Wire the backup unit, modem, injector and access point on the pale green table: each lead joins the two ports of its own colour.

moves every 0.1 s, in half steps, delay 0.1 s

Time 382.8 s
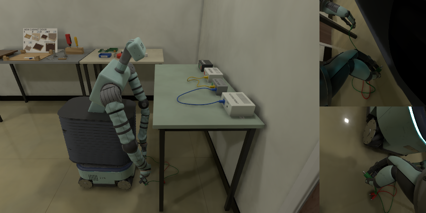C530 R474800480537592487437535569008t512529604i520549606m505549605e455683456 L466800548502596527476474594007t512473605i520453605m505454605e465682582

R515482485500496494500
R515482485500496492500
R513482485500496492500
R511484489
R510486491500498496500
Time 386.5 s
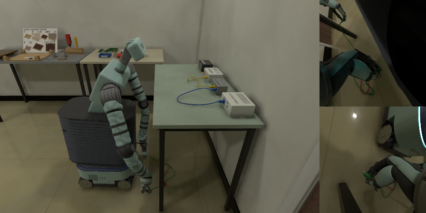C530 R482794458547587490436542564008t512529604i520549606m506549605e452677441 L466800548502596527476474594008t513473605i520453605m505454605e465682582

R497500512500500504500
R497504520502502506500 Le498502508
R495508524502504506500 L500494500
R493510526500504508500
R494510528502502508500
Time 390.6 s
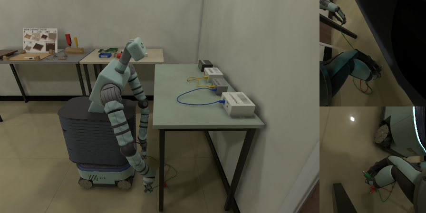C530 R484794461544590494432537563007t513529604i520549606m506549605e455678445 L466800548502596527476474593008t513473605i520453605m505454605e464684587

R501492478500498500500
R501492480500496500500
R499492480
R499492480500498498500
R499492484
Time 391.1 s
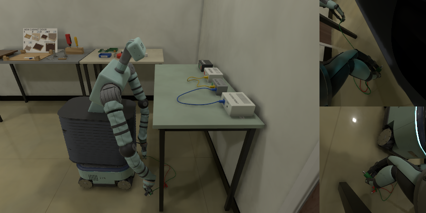C530 R484793455544590496430537561007t513529604i520549606m506549605e454678443 L466800548502596527476474593008t513473605i520453605m505454605e464684587

R499492488500498500500
R500494492
hold
hold
R498496502 L502494502
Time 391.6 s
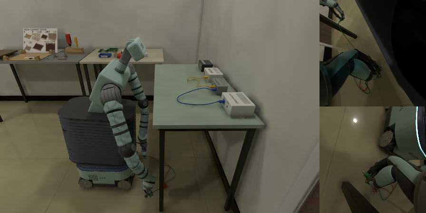C530 R484793452544590497429537560007t513529604i520549606m506549605e453678442 L466800548502596527476474593008t513473605i520453605m505454605e464684587

R496496506500502500500 L506488506498502498500
R494496508500504502500 L511482511498504498500
R493498510500504502500t501510497i499495498 L515476517498506498500
R491498513500504502500 L517472519498508498500
R489500515500506502500 L519470519498510496500
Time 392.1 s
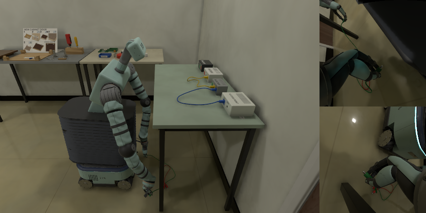C530 R483793453543590496430536562007t513529604i520549606m506549605e453678443 L468797550504596526478475594008t513473605i520453605m505454605e470681591

R489500519500506504500 L519468521498508496500
R489500521500506504500 L519468521498508498500e532480534
R487500521500508504500 L519470521498508498500e528480532
R485500519500508504500 L519470521498508496500
R489500519500506504500 L519470521498508496500
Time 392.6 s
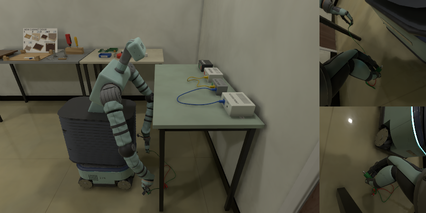C530 R480795458540592493433534566008t512529604i520549605m506548605e452679444 L474789556509597524485478596008t513473605i520453605m505454605e480675599

R489500517500506502500e507504510 L519470521498510498500
R491500515500506502500 L519470523498510498500
R493498512500506502500 L519470523498508498500
R493498510 L519470521498508498500
R494498506502502502500 L519470521498508496500
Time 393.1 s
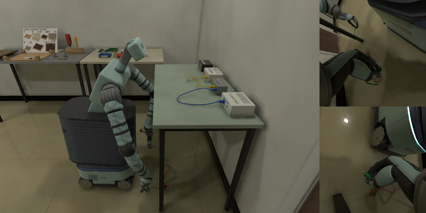C530 R477796462537593491437532570008t512529604i520549605m506548605e453679445 L480781562513597521493480598008t513473605i520453605m505454605e487668606

R494496504 L519470521496508496500
R494494506500502500500 L519470519496508498500
R496494506 L517474517498506498500
R496496506500502502500 L511480513500504498500
R493494510500504502500 L506488508
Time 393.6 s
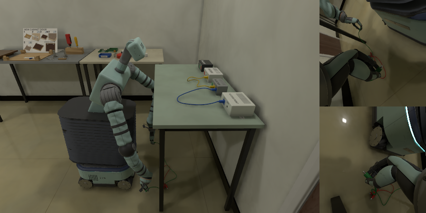C530 R476796464536593491437531572008t512529604i520549605m506548605e452679445 L485774567517597517499483598008t513473605i520453605m505454605e492661614

R489494513500506502500 L504492502500502500500
R489494515 L504488496
R489492517502504502500 L507484490500502498500
R500496498500500500500 L500498500500500500500
L500498500
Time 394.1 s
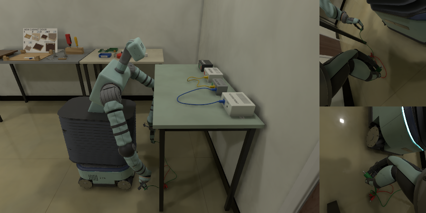C530 R474795467533594490440529575008t512529604i520549605m506548605e452679444 L486772568517597517501483598008t513473605i520453605m505454605e493660614

hold
hold
hold
L498498500
L494504500
L490508501
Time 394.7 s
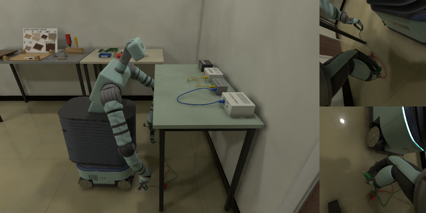C530 R474796466534594490439530574008t512529604i520549605m506548605e452679444 L486772568517597517501483598008t513473605i520453605m505454605e493660614

L486510501
hold
hold
hold
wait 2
Le491506511
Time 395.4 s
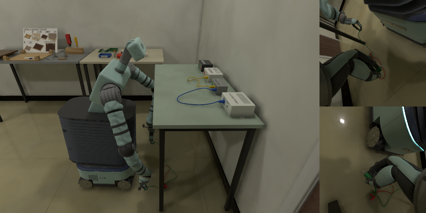C530 R474796466534594490439530574008t512529604i520549605m506548605e452679444 L484774568517597517501483598008t513473605i520453605m505454605e491662614

Le481512523
Le477514527
Le477514525
hold
hold
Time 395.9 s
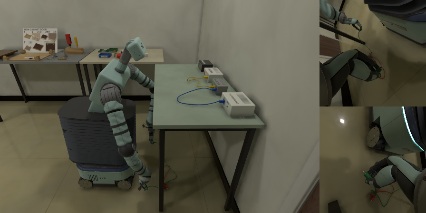C530 R474796466534594490439530574008t512529604i520549605m506548605e452679445 L484774568517597517501482598008t513473605i520453605m505454605e487664619

R500496502
R498496506500502500500
R497496510500506502500
R493494518500510504500
R492494529500514506500
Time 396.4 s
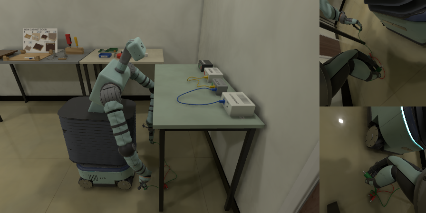C530 R474796468532594489441529576008t512529604i520549605m506548605e452679445 L484774568517597517501483598008t513473605i520453605m505454605e487664620

R492494535500516506500
R490494539500518506500
R488494539500518508500
R488494539502518508500
R490492539502518508500
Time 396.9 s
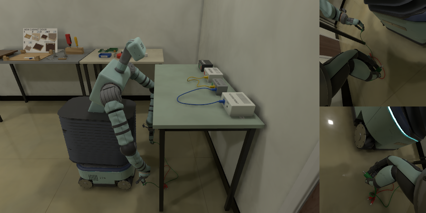C530 R471795477524596485453525584008t512529604i520549605m506548605e454679447 L484774568517597517501483598008t513473605i520453605m505454605e487664620

R490492537502518508500
R492494531502514506500e513502513
R493494524502510504500e511502511
R497494514500508504500
R496496508
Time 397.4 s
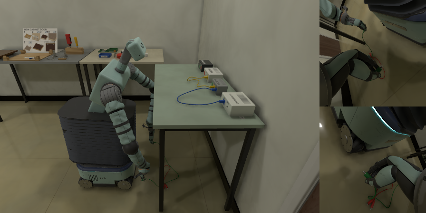C530 R468795486516597484463521591008t512529604i520549605m506548605e457680449 L484774568517597517501483598008t513473605i520453605m505454605e487664620

R497496512500504500500
R499494520500508500500
R500492528500512502500
R500492534500516504500
R498492538500518504500
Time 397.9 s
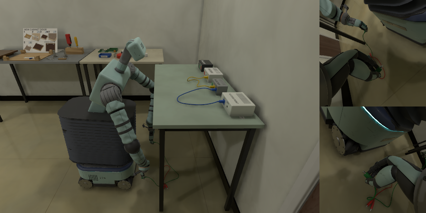C530 R468794491513598483471520593008t512529604i520549605m506548605e459679451 L484774568517597517501483598008t513473605i520453605m505454605e487664620

R498492540500518504500
R498492540500518504500
R498492540500516502500
R498492540502516502500
R498492540502518504500
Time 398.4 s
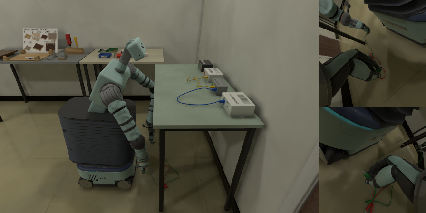C530 R468794502507598482486519597008t512529604i520549605m506548605e466679459 L484774568517597517501483598008t513473605i520453605m505454605e487664620

R498490540500518504500
R498490538500518504500
R500492534500516504500
R498492532502514502500
R497494524502510500500
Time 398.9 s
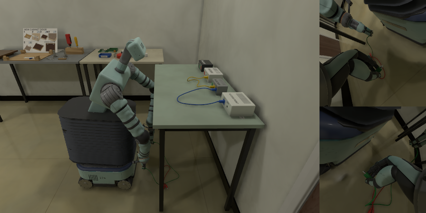C530 R468793512500598482502518598008t512529604i520549605m506548605e472677469 L484774568517597517501483598008t513473605i520453605m505454605e487664620

R499494514500506500500
hold
hold
R498496502
hold
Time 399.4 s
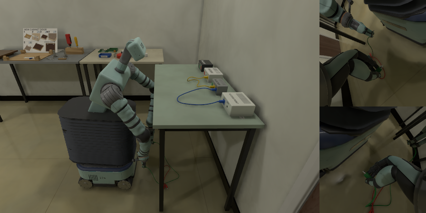C530 R467792514499598483506517598008t512529604i520549605m506548605e473677473 L484774568517597517501483598008t513473605i520453605m505454605e487664620

hold
hold
L502496500 B499500500
L506496500 B497500500
L510496499 B495499500
L512496501 B494499500
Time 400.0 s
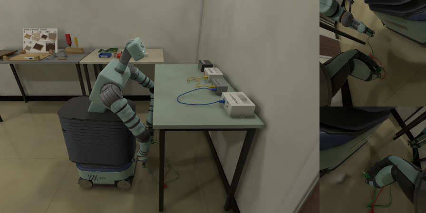C530 R466792515499598483506517598008t512529604i520549605m506548605e473677473 L484774568517597517501483598008t513473605i520453605m505454605e486664620

L514498501 B492499500
L518498501 B491499500
L520496503 B490499500
L524496503 B488499500
L526496503 B487499500
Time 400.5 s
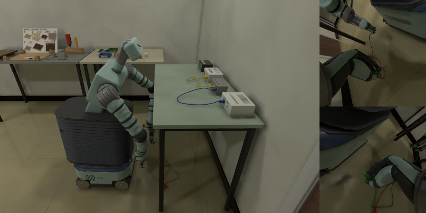C530 R462792514499598483506517598008t512529604i520549605m506548605e468677472 L484774568517597517501483598008t513473605i520453605m505454605e483663619

L526496503 B486498500
L528496502 B485498500
L528496502 B485498500
L530496502 B485499500
L532498502 B484499500
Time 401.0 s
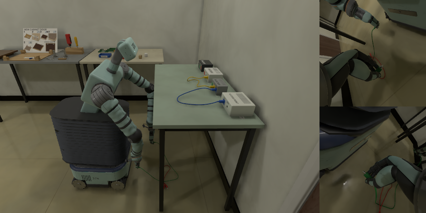C530 R454792514499598483506517598008t512529604i520549605m506548605e460677472 L484774568517597517501483598008t513473605i520453605m505454605e477662617

L530496502 B484498500
L530496502 B484498500
L530496502 B484498500
L528496502 B485498500
L526496503 B486499500
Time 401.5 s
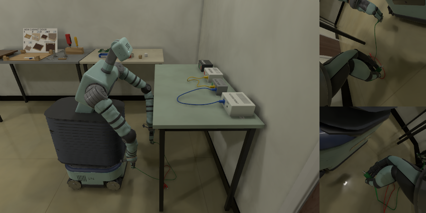C530 R445792513499598483506517598008t512529604i520549605m506548605e451677471 L484774568517597517501483598008t513473605i520453605m505454605e469662614

L526498505 B487499500
L524496503 B487499500
L522496501 B488498500
L518496501 B490499499
L516496501 B492499500
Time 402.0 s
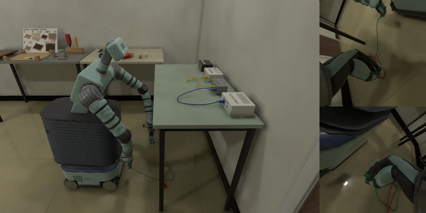C530 R438792512499598483506517598008t512529604i520549605m506548605e444677470 L484774568517597517501483598008t513473605i520453605m505454605e462662612

L514496501 B493499500
L510496501 B494499500
L506496502 B496500500
B498500500
L500496500
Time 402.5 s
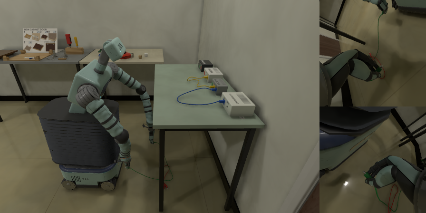C530 R434792512499598483506517598008t512529604i520549605m506548605e440677470 L484774568517597517501483598008t513473605i520453605m505454605e458663611

L500496500
hold
hold
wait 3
Le488512505
Le483516511
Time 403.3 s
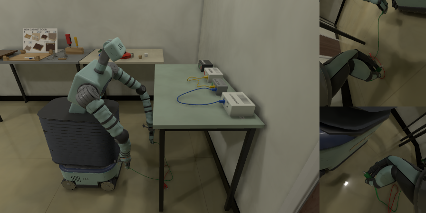C530 R434792512499598483506517598008t512529604i520549605m506548605e440677470 L484774568517597517501483599008t513473605i520453605m505454605e458663610

Le483516511
Le479518511
Le475522511
Le467526514
L498494498e461532514
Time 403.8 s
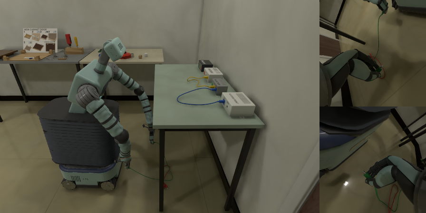C530 R434792512499598483506517598008t512529604i520549605m506548605e440677470 L484774568517597517501483599007t513473605i520453605m505454605e453666614

Le455536511
Le450538505
L500494500e446538497
Le445540487
Le447538479
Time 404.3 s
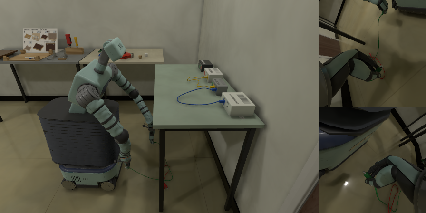C530 R434792512499598483506517598008t512529604i520549605m506548605e440677470 L484774568516597517501483598007t513473605i520453605m505454605e441675617

Le450536471
L502496500e454532463
Le457528454
Le461524446
L500496500e471516454
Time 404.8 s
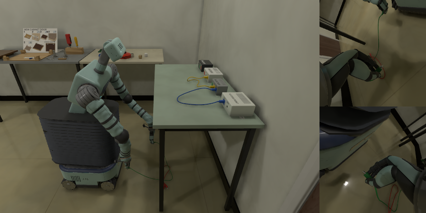C530 R434792512499598483506517598008t512529604i520549605m506548605e440677470 L484774568516597516502483599007t513473605i520453605m505454605e427685609

Le489506475
hold
L502494500
hold
hold
R500492500 L500494498500500498500
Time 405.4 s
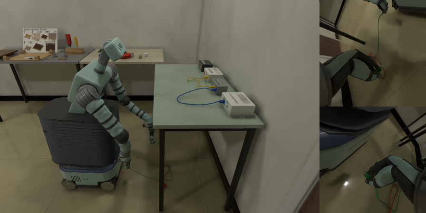C530 R434792512499598483506517598008t512529604i520549605m506548605e440677470 L484774568517597517501483599007t513473605i520453605m505454605e422687604

R500486500500498498500 L502492496
R502478498502496496500 L504490492500502498500
R506470498504496494500 L505486488500506498500
R506464496504494494500 L507484484500506498500
R506460496502494494500e527476480 L509482481500506498500
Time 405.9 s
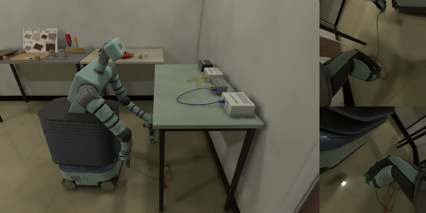C530 R435788512503599484504516599008t512529604i520549605m506548605e445674470 L485773566519597516504483598007t513473605i520453605m505454605e423687603

R506460494502494494500e523476477 L509480481500508498500
R506460496504494494500e521476479 L507480482500508498500
R506462496504494494500e517478477 L507480482500508498500
R506462496504494494500 L509482481500508498500
R508464498504494494500 L509484483500506496500
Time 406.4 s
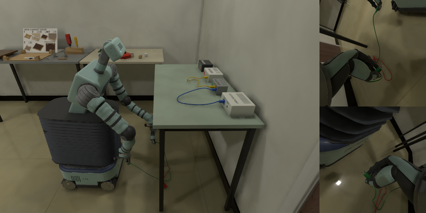C530 R437777510510599487499513599008t512529604i520549605m506548605e452667464 L488768561521597515511483598007t513473605i520453605m505454605e425686602

R506466498504496494500 L505484486500504498500
R504474498504496496500 L503488490500504498500
R502482498e501494482 L502492494
L500494498
hold
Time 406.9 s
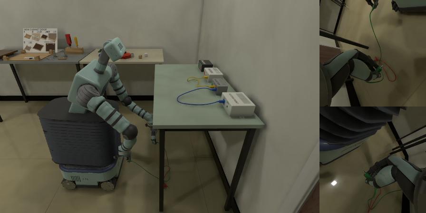C530 R439771510514599490496511599008t512529604i520549605m506548605e456662461 L490766558524596514514482597007t513473605i520453605m505454605e426686601

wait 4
R500498500
hold
hold
hold
R498498504 L500496502 B500499500
R498498506 L498496506 B500498500
R498496508 L499496510 B500496500
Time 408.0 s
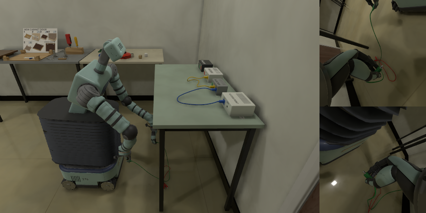C530 R439771510514599490496510599008t512529604i520549605m506548605e455662460 L490766558524596514514483598007t513473605i520453605m505454605e426686601

R499496512 L497496512 B501493500
R497498516 L497496516 B501491499
R497498520 L497496520 B501490499
R497496522 L497496522 B501489500
R497496524 L497496524 B502488500
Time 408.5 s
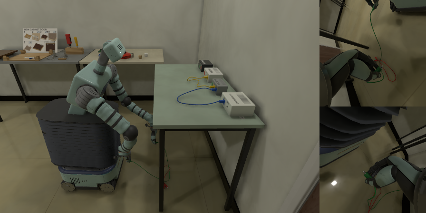C530 R439771510514599490496510599008t512529604i520549605m506548605e456662460 L489766558524596514514482597007t513473605i520453605m505454605e425686599

R496496528 L496496528 B502487499
R496496530 L496496530 B502486499
R498496530 L496496530 B501485499
R498496530 L496496530 B501484500
R496496530 L496496530 B502484500
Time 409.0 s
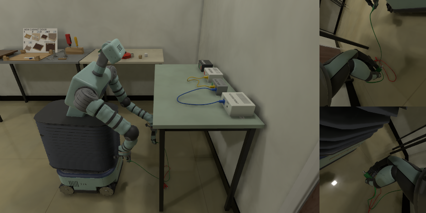C530 R439771510514599490496511599008t512529604i520549605m506548605e457663460 L489766558524596514514483597007t513473605i520453605m505454605e424686596

R496498530 L496496530 B502484499
R498498530500498498500 L498498532 B502485499
R498496528 L498496530 B502486499
R495496526500500500500 L495496526 B502486499
R495496526 L495496526 B501487500
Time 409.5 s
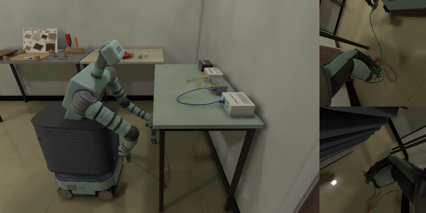C530 R439771509515598490496511599008t512529604i520549605m506548605e458663459 L490766557524596514514483597007t513473605i520453605m505454605e424686593

R497496522 L497496522 B501488500
R497496520 L497496520 B501490499
R499498516 L497498518 B501491499
R499498514 L497498514 B501493500
R499496510 L498496508 B501495500
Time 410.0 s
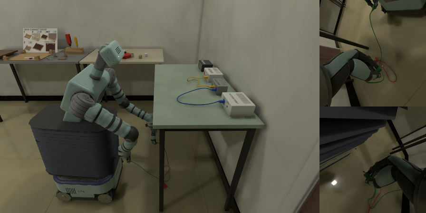C530 R439771509514598490496511599008t512529604i520549605m506548605e457663458 L489766557524596514514483597007t513473605i520453605m505454605e423685589

R498496506 L498496506 B501497500
hold
hold
hold
Re497506490
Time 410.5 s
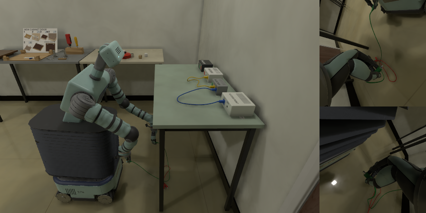C530 R439771509514598490496511599008t512529604i520549605m506548605e457663458 L490766557524596514514483597007t513473605i520453605m505454605e423685589

Re493514474
Re486518463
Re482520459
Re484518467
hold
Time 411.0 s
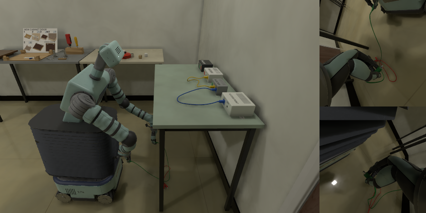C530 R439771509514598490496511599008t512529604i520549605m506548605e455666451 L490766557524596514514483597007t513473605i520453605m505454605e423685589

hold
hold
R502496500500500502500
R502494502502500506500
R504494502503502510500
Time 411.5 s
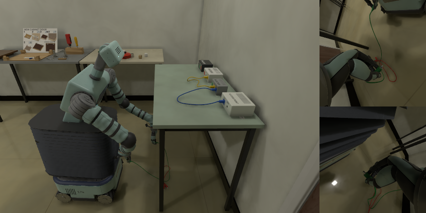C530 R439771509513599490496510599008t512529604i520549605m506548605e454667449 L490766557524596514514483597007t513473605i520453605m505454605e423685589

R508492502503502514500
R510490503505502518500
R510490503505502522500
R512490503503500522500
R512490505503500520500
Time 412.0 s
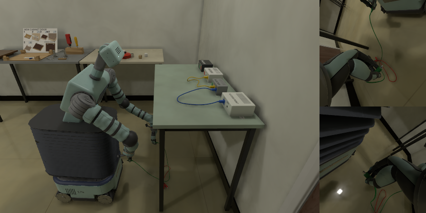C530 R441770510496600494496506600008t512529604i520549605m506548605e457665449 L490766557524596514514483597007t513473605i520453605m505454605e423685589

R510490505505502522500
R510490503505502522500
R510492503505500520500
R508492504505500516500
R506494502503500512500
